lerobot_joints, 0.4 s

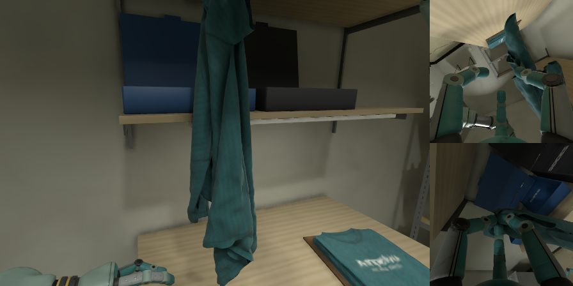R joints 151 28 -79 65 -138 103 8, 509 -220 820, 98 0 -18, -18 6 -98, 6, tips 0 -17 143, 8 -3 147, -7 -2 146. L joints 93 38 -102 110 -24 20 8, 468 -61 232, 1 -97 -26, 100 1 0, 51, tips 0 35 145, 29 -16 145, -29 -17 145. Torso joints 309. Base. Head -21 12. Camera 113 -34 598, 91 -35 -21, -36 -93 0
{"right_j1.pos": 151.2, "right_j2.pos": 27.6, "right_j3.pos": -78.6, "right_j4.pos": 64.7, "right_j5.pos": -138.2, "right_j6.pos": 102.7, "right_j7.pos": 7.7, "right_grip.pos": 4, "right_thumb_x.pos": 0.0, "right_thumb_y.pos": -17.4, "right_thumb_z.pos": 143.0, "right_index_x.pos": 7.8, "right_index_y.pos": -3.2, "right_index_z.pos": 146.7, "right_middle_x.pos": -7.1, "right_middle_y.pos": -2.1, "right_middle_z.pos": 146.3, "left_j1.pos": 93.0, "left_j2.pos": 37.9, "left_j3.pos": -101.7, "left_j4.pos": 109.9, "left_j5.pos": -23.6, "left_j6.pos": 20.2, "left_j7.pos": 8.2, "left_grip.pos": 36, "left_thumb_x.pos": 0.0, "left_thumb_y.pos": 35.0, "left_thumb_z.pos": 145.5, "left_index_x.pos": 28.5, "left_index_y.pos": -16.4, "left_index_z.pos": 145.0, "left_middle_x.pos": -28.6, "left_middle_y.pos": -16.6, "left_middle_z.pos": 145.0, "t1.pos": 309.4, "forward.pos": 0.0, "left.pos": 0.0, "turn_left.pos": 0.0, "pan.pos": -21.1, "tilt.pos": 12.0}

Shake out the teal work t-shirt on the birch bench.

{"right_j1.pos": 149.6, "right_j2.pos": 27.8, "right_j3.pos": -75.2, "right_j4.pos": 65.2, "right_j5.pos": -142.1, "right_j6.pos": 105.6, "right_j7.pos": 26.5, "right_grip.pos": 28, "right_thumb_x.pos": 0.0, "right_thumb_y.pos": 6.2, "right_thumb_z.pos": 128.7, "right_index_x.pos": -34.7, "right_index_y.pos": -19.9, "right_index_z.pos": 105.3, "right_middle_x.pos": 32.4, "right_middle_y.pos": -19.3, "right_middle_z.pos": 106.9, "left_j1.pos": 97.4, "left_j2.pos": 38.0, "left_j3.pos": -106.4, "left_j4.pos": 116.9, "left_j5.pos": -19.5, "left_j6.pos": 5.8, "left_j7.pos": 15.1, "left_grip.pos": 42, "left_thumb_x.pos": 0.0, "left_thumb_y.pos": 38.0, "left_thumb_z.pos": 146.5, "left_index_x.pos": 32.5, "left_index_y.pos": -19.4, "left_index_z.pos": 147.0, "left_middle_x.pos": -32.5, "left_middle_y.pos": -18.6, "left_middle_z.pos": 147.0, "t1.pos": 308.8, "forward.pos": 0.0, "left.pos": 0.0, "turn_left.pos": 0.0, "pan.pos": -21.1, "tilt.pos": 12.0}
